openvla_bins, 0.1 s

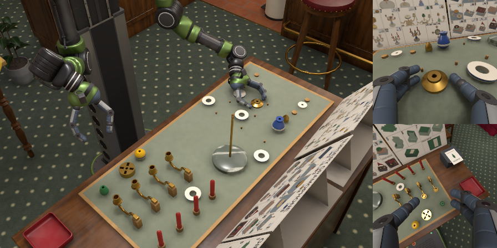R -266 26 1108, 25 94 21, -92 30 -24, 60, tips 0 -39 145, 12 38 147, -12 38 147. L 294 -97 1581, 58 76 -30, -81 53 -24, 57, tips 0 38 145, 12 -37 146, -12 -37 146. Base. Camera 1112, -4 -69 -72

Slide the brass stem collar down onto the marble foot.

128 128 128 128 128 128 121 128 128 128 128 128 128 128 128 128 128 128 128 128 128 128 74 128 125 128 128 131 128 128 131 128 128 128 128
